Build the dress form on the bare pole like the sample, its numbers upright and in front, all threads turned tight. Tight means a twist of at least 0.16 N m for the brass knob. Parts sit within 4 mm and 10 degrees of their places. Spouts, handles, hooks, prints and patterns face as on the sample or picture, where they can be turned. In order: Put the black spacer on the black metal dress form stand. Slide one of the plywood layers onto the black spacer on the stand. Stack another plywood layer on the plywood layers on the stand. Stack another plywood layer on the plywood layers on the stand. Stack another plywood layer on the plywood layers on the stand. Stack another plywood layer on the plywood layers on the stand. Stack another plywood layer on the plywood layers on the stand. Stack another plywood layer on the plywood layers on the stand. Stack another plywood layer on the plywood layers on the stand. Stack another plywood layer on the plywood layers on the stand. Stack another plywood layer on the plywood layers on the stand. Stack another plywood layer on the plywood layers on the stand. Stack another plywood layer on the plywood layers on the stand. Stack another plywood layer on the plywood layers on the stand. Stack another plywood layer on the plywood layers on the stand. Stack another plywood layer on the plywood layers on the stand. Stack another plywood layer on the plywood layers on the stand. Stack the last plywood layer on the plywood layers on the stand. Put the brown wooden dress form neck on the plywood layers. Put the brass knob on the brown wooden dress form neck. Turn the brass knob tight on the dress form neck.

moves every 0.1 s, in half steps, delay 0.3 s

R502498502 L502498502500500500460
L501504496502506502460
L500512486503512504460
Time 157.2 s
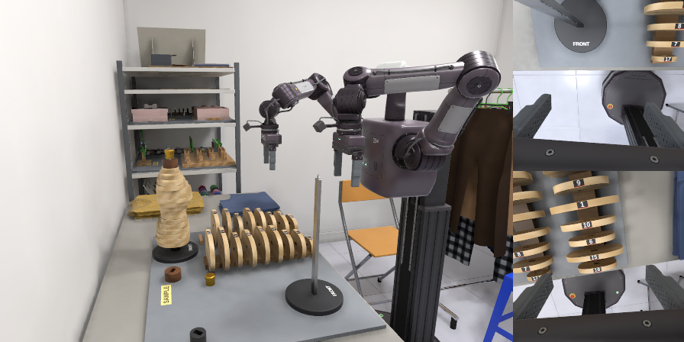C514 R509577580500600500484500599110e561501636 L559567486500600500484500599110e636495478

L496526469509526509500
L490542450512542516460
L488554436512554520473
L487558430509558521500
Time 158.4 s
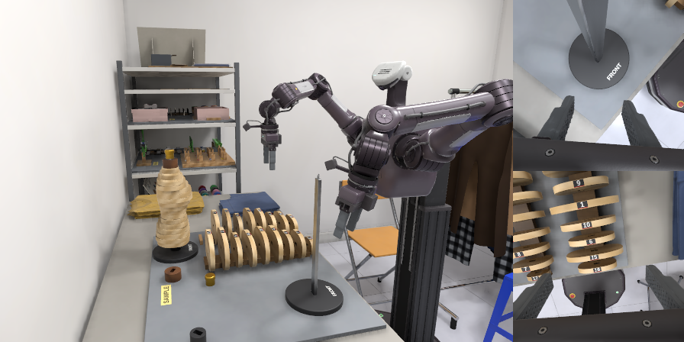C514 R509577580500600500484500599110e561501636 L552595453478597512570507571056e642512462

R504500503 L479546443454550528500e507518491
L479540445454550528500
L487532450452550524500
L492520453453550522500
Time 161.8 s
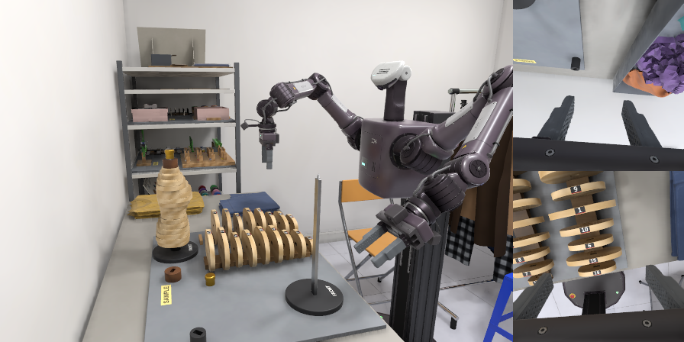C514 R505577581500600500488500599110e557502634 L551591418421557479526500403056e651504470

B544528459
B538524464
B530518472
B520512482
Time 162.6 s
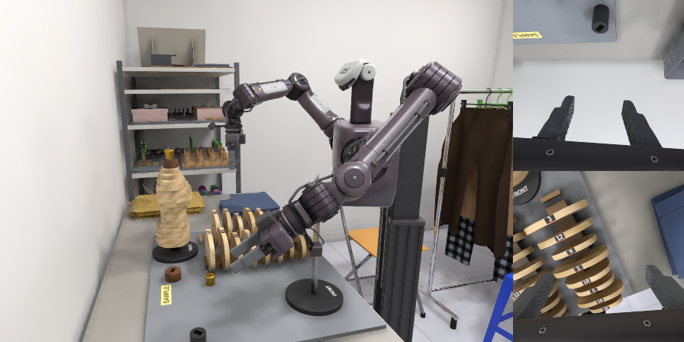C514 R474578585501600500509500600110e539501627 L483592416419558496504500400056e595504447

hold
hold
hold
L506496503500500500500
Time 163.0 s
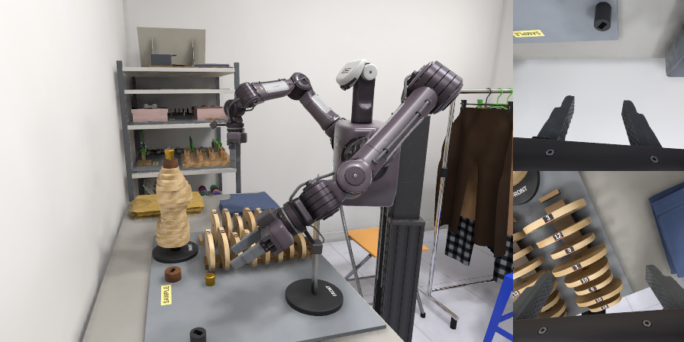C514 R476577586500600500510500600110e539501627 L485591417418557496504500400056e595504447

hold
L504496503
L502502502
L496532503501500496500
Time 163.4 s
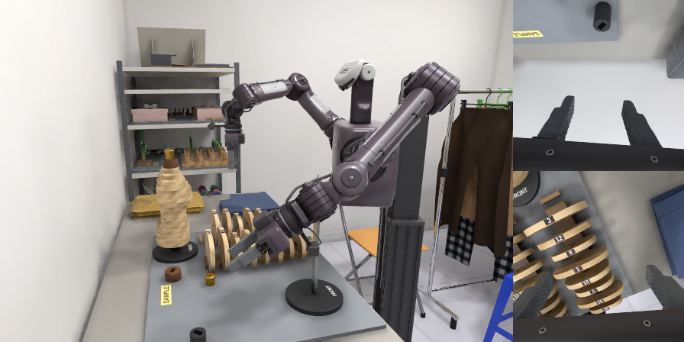C514 R474577585500600500510500600110e539501627 L484592416419558497504500400056e594504447

L492566503501500492500
L490586501501500494500
L490594499498500498500
L490594499496500499500
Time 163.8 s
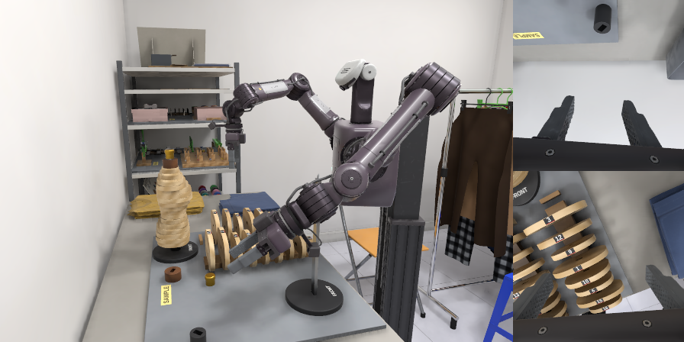C514 R474577586500600500510500600110e539501627 L484594417419559497504500400056e593505445

L492594499496498501500
L490588501499498504500
L485578504501500508500
L492548503501500506500
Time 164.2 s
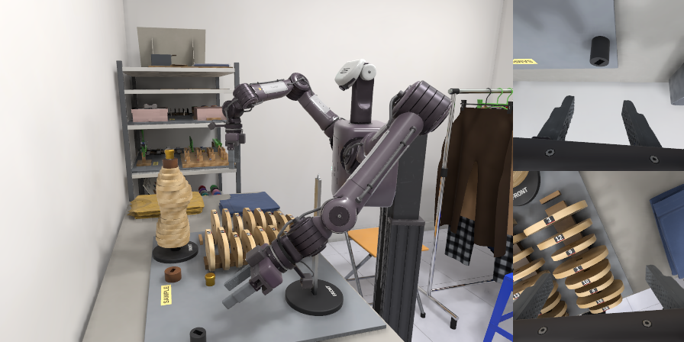C514 R474577585500600500510500600110e539501627 L480615416421561497504499400056e584516435

L500514502
hold
hold
hold
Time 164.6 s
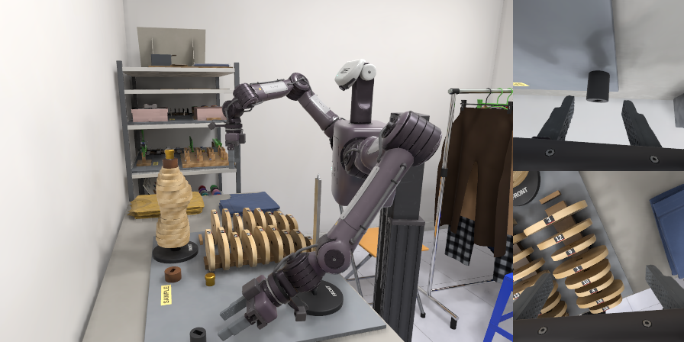C514 R474577585500600500510500600110e539501627 L478632416419558497504500400056e578529428

hold
L500498500
L498498500
hold
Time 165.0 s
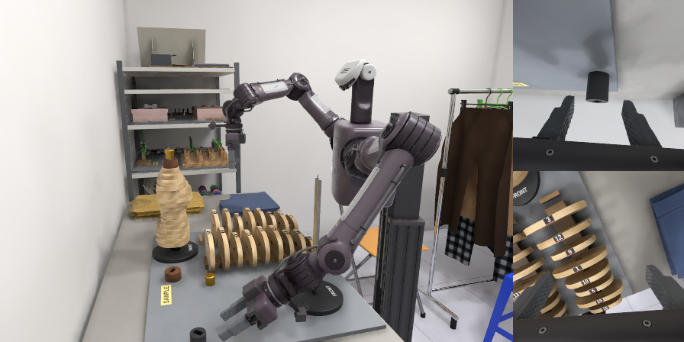C514 R474577586500600500510500600110e539501627 L478632416419558496504500400056e578529428

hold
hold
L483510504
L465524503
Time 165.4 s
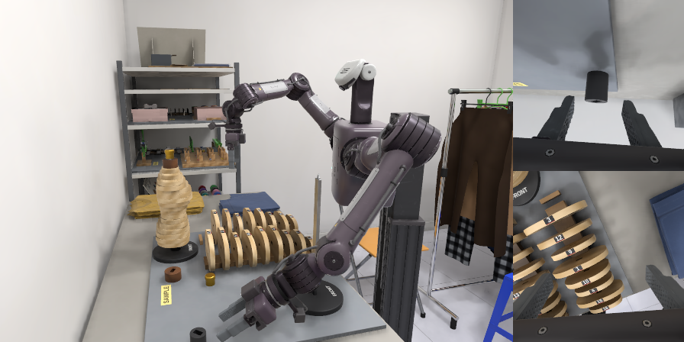C514 R474577585500600500510500600110e539501627 L477632416419558496504500400056e577530428

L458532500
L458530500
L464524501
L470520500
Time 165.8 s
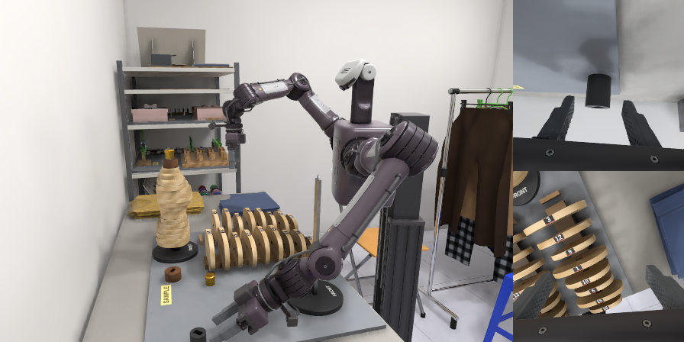C514 R474577586500600500510500600110e539501627 L472636416419558497504500400056e576534427

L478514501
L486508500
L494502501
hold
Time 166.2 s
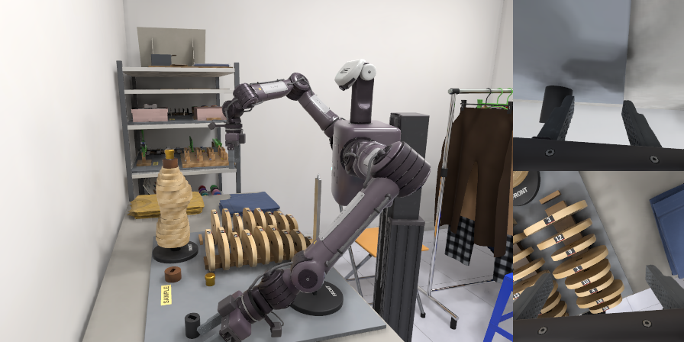C514 R474577585500600500510500600110e539501627 L464642416419558497504500400056e572544425

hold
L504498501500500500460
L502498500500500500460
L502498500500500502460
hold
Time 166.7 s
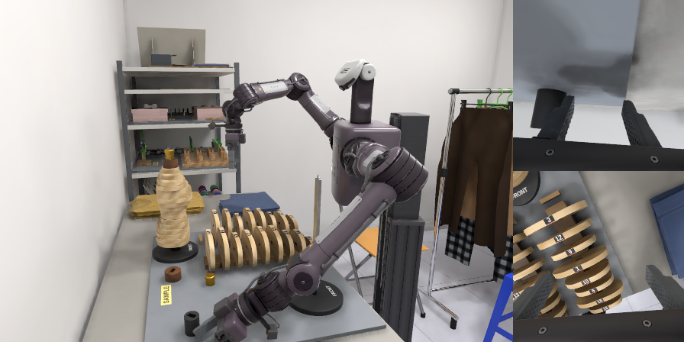C514 R474577585500600500510500600110e539501627 L462643416419558496504500400056e571547424

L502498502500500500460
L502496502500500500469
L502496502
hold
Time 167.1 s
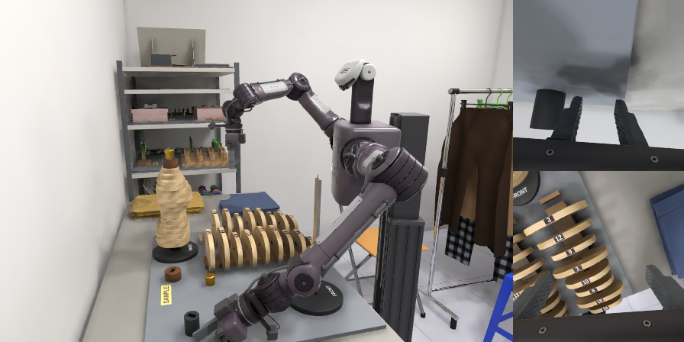C514 R474577585500600500510500600110e539501627 L462643416418558497504500400031e571547424

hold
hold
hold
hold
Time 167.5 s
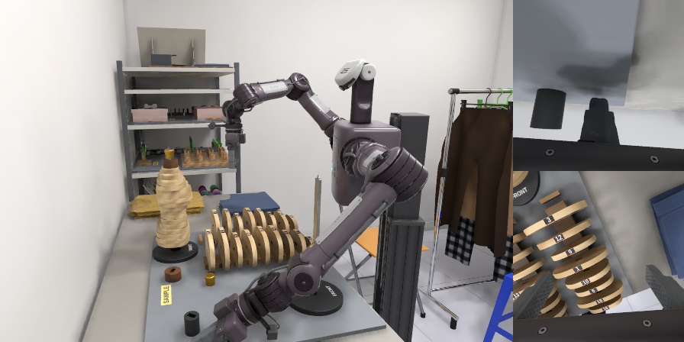C514 R474577585500600500510500600110e539501627 L462643416418558497504500400000e571547424

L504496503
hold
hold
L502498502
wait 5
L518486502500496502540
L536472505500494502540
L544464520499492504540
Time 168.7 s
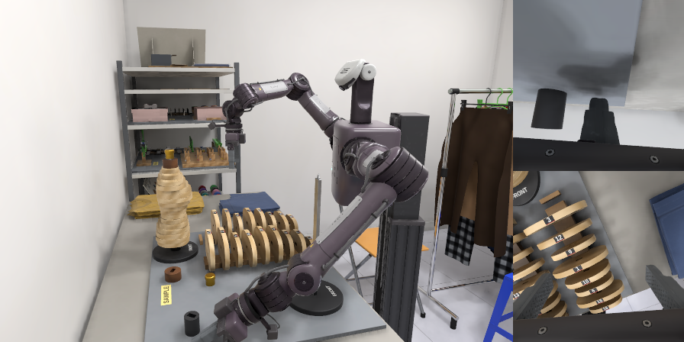C514 R474577585500600500510500600110e539501627 L462643416418558497504500400000e571547424

L541462540499490506540
L526468560499490508540
L507478571499490506530
L500488559499492504500
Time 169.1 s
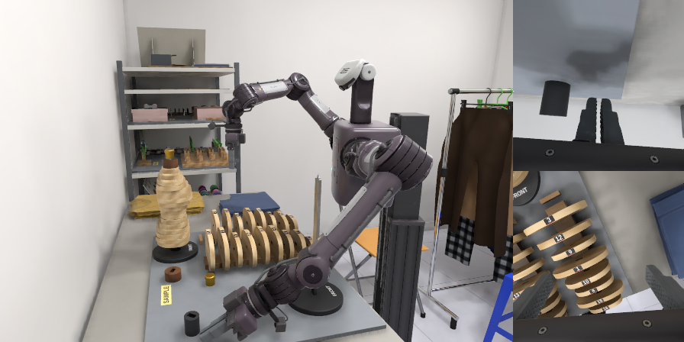C514 R474577585500600500510500600110e539501627 L468638418418556493508500400012e573539425

L499492536499496504500
L500494518
hold
hold
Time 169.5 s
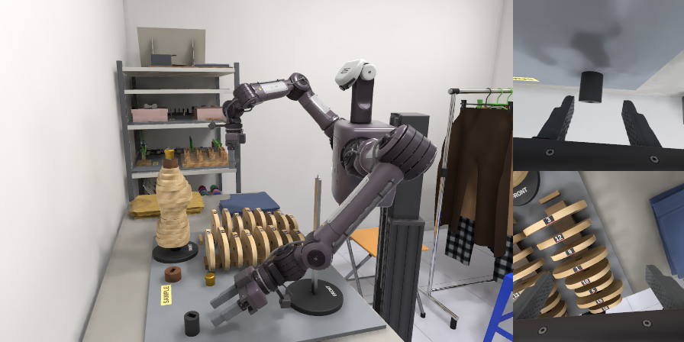C514 R474577586500600500510500600110e539501627 L471633431416553486516500401056e575536426

hold
L484510498
L464524495
L456530494
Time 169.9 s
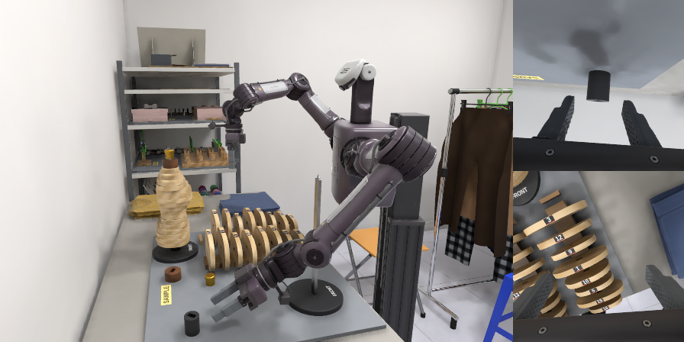C514 R474577585500600500510500600110e539501627 L471633433416552486516500401056e575536426

L456528494
L460524495
L466518496
L476514497
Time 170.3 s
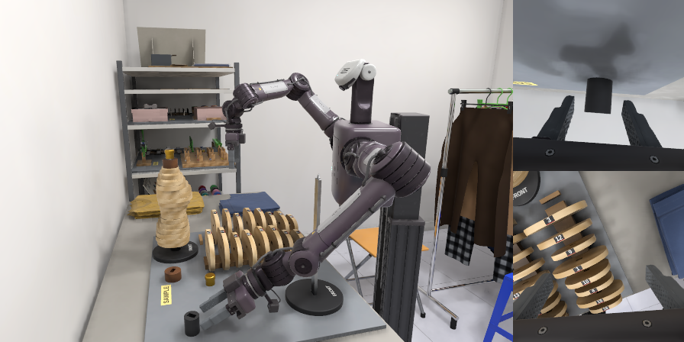C514 R474577585500600500510500600110e539501627 L463638432416552486516500401056e572544425

L486508500
L494502501
hold
hold
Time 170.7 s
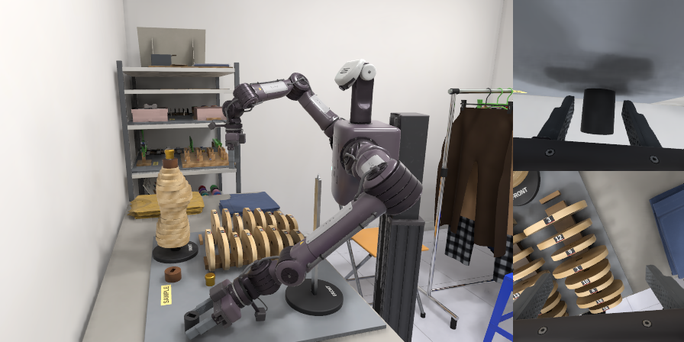C514 R474577585500600500510500600110e539501627 L456643431416552486516500401056e569553424

L504498503500500500460
L502498500500500500460
L502498500500500500460
L502498502500500500460
L502498502500500500465
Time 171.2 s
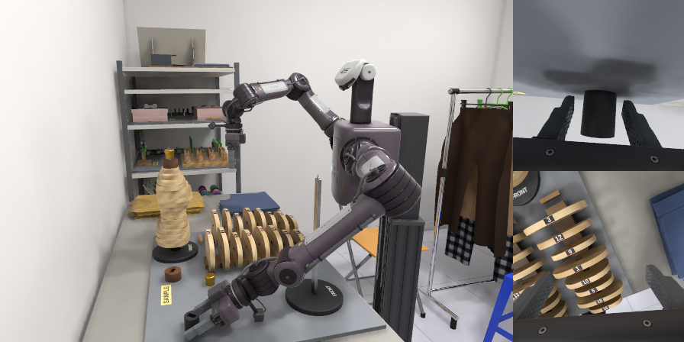C514 R474577585500600500510500600110e539501627 L455643431416552486516500401056e568554424

hold
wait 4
R504498503 L502494502
R504492503e497494494 L502490502e498496500
R502482502e497484494 L502480500e498488500
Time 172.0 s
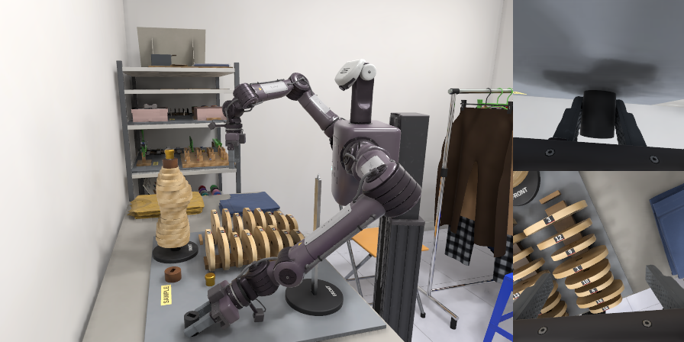C514 R474577585500600500510500600110e539501627 L455643431416552486516500401035e568555424

R502472502e495476495 L504472501e498480500
R504466503e495468495 L502462502e498472500
R504460503e497462494 L502458502e498466500
R504452503e497460492 L502450502e500460500
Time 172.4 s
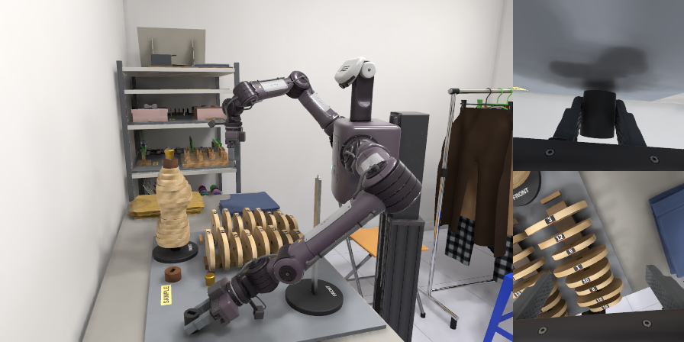C514 R474575586500600500510500600110e539499627 L455640430416552486516500401035e568553424

R504448501e497458490 L504446501e502456500
R504454501e497460492 L502452500e500462500
R502460502e495462493 L502458500e498466500
R502458502e495462493 L502456502e498464500
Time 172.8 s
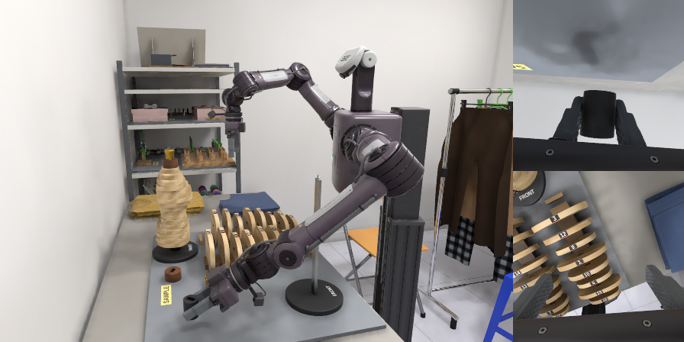C514 R474565586500600500510500600110e539491627 L455631431416552486516500401035e569544424

R502460502e497462494 L502456502e496464499
R504460503e497462494 L502458502e498466500
R504460503e495464495 L502460500e498468500
R504458503e495462493 L502456502e498466500
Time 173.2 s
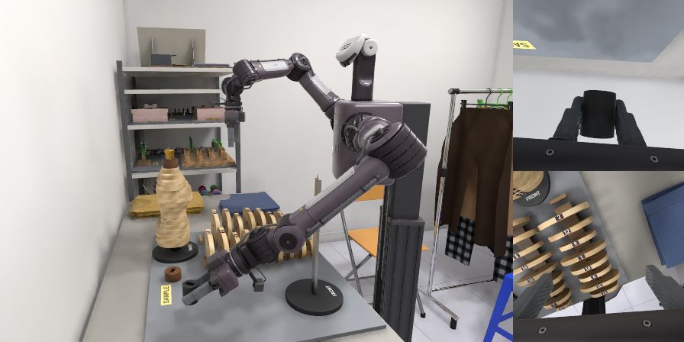C514 R474555585500600500510500600110e539482626 L455621431416552486516500401035e569534424

R504460503e497462494 L504458503e498466500
R504462503e495464493 L502460500e498466500
R504462503e495464495 L502460500e496468499
R502460502e495462493 L502456502e498464500
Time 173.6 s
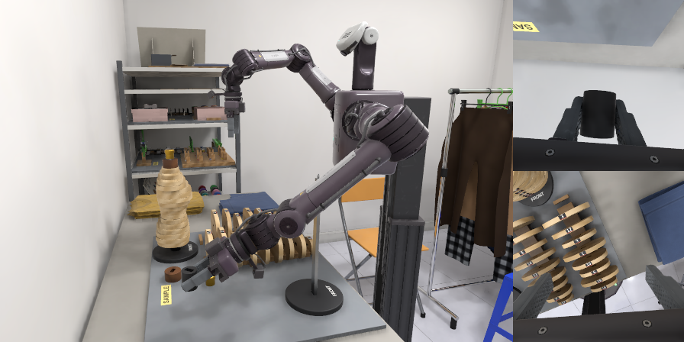C514 R474546585500600500510500600110e540473626 L455612431416552486516500401035e569525424

R502460502e495462493 L504458503e498466500
R504458503e497462494 L504458503e498466500
R504460503e497462494 L502458502e496466499
R504460503e495462493 L504458501e498466500
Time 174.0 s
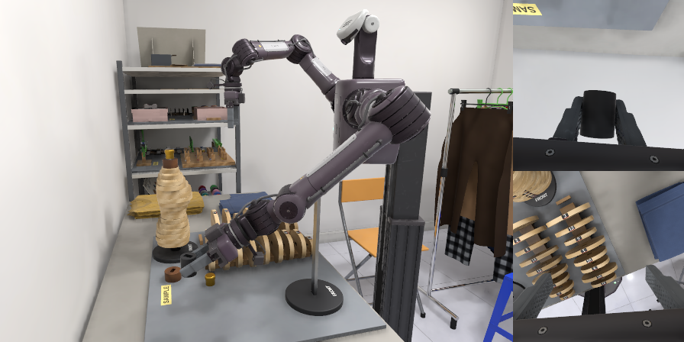C514 R474538585500600500510500600110e540464626 L455603431416552486516500401035e569516424

R504460503e495462493 L502458502e498466500
R504460503e495462493 L502456502e496466499
R504460503e495462493 L504460501e496466499
R504460503e495462493 L502458502e498466500
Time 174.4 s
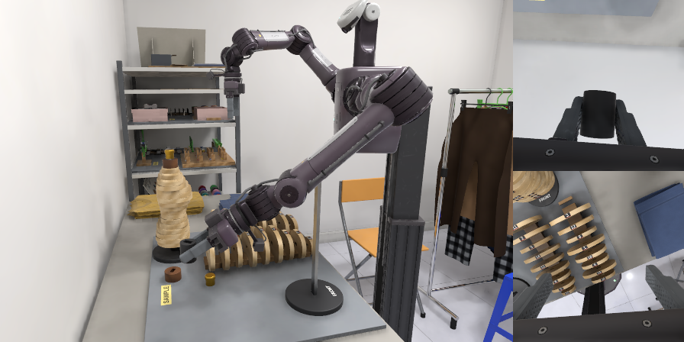C514 R474529585500600500510500600110e540455626 L455595430416552486516500401035e569508424

R504460503e495462493 L504458503e498466500
R504460503e495462493 L504458503e498466500
R504458503e495462493 L502456502e498466500
R504460503e495462493 L502458502e496466499
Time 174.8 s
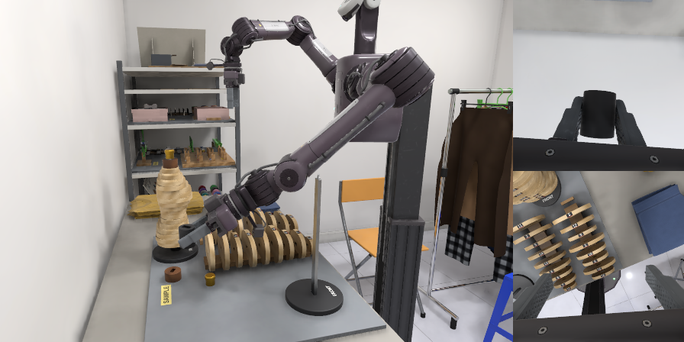C514 R474520585500600500510500600110e540446626 L455586431416552486516500401035e569499424

R504466503e493464495 L502464502e496470499
R504474503e492470497 L504472503e494476501
R504480503e493480495 L502478502e496486499
Re495492493 Le498498500
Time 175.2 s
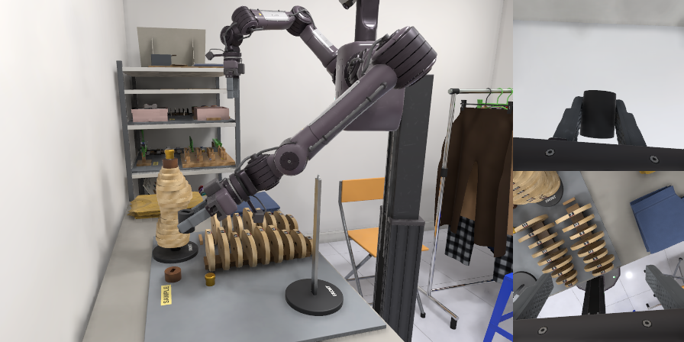C514 R474511585500600500510500600110e540437627 L455577431416552486516500401035e569490424

R504496503 L502494502
hold
hold
L506494503
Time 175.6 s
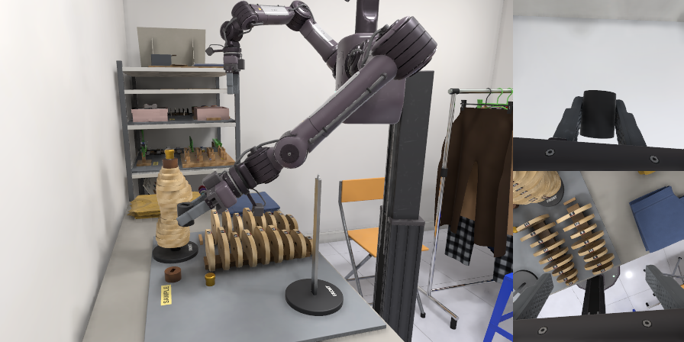C514 R474508585500600500510500600110e539432627 L455574431416552486516500401035e568485424

L521490509500508498500
L538486517501518496500
L563476525501528494500
L585470531501536490500
L592468534501538490500
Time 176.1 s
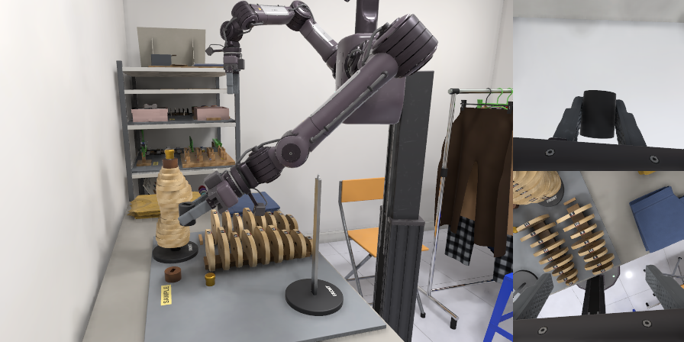C514 R474508585500600500510500600110e539432627 L457574431416553488514500401035e569483424

L592468534501538492500
L592468534501536496500
L592466534500534498500
L593468532500534498500
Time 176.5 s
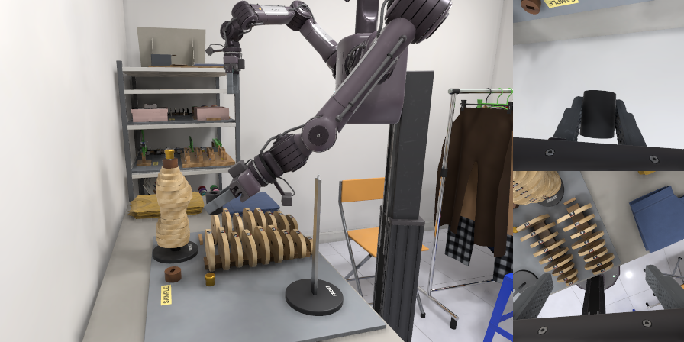C514 R474508585500600500510500600110e539432627 L473568437419558509490501401035e574466426

L593468530500532500500
L593466530500530502500
L595466533502530502500
L595466531503532506500
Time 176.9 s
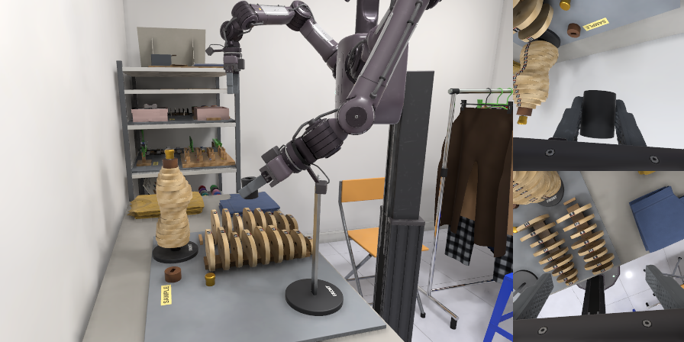C514 R474508585500600500510500600110e539432627 L493561444426560529464501407035e578451432

L591468526505532511500
L574474520507526511500
L553482513507520509500
L529490506
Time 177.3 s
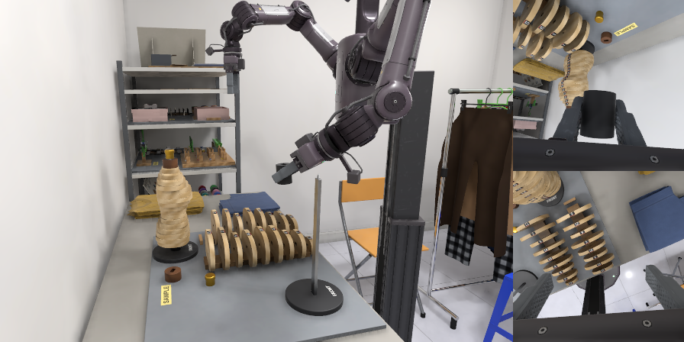C514 R474508586500600500510500600110e539432627 L513554450433558546444501417035e581442438

hold
hold
hold
hold
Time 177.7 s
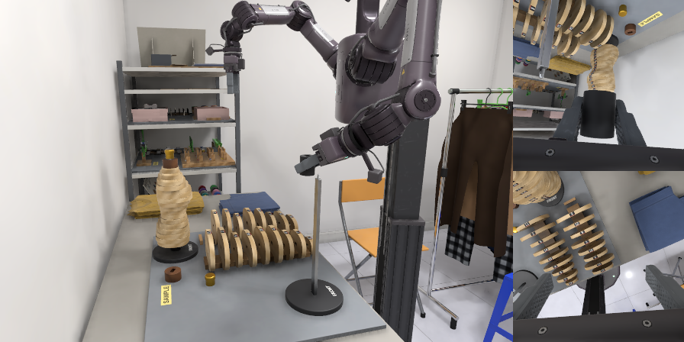C514 R474508585500600500510500600110e539432627 L525550453437552557433500426035e582441439

hold
hold
hold
L504500503
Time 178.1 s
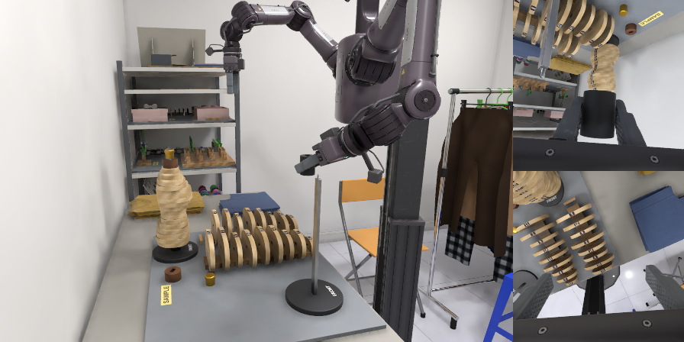C514 R474508586500600500510500600110e539432627 L525550453437552557433500426035e582441439

hold
hold
hold
L507498509
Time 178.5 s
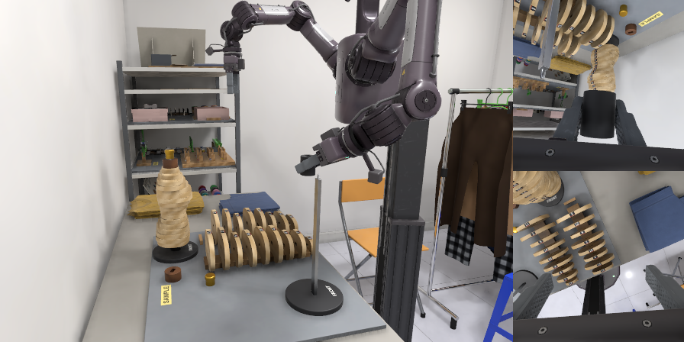C514 R474508585500600500510500600110e539432627 L525550453437552557433500426035e582441439

L512498518
L518500529
L525502538500502502500
L528502544
L528504544
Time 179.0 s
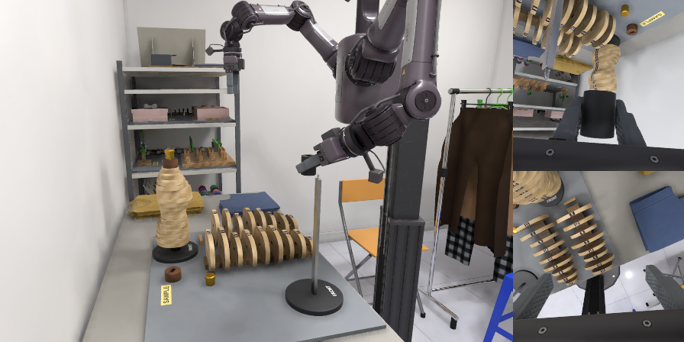C514 R474508585500600500510500600110e539432627 L526550454437552558433500426035e582441439

L527506542
L523508537
L515514524
L509518511
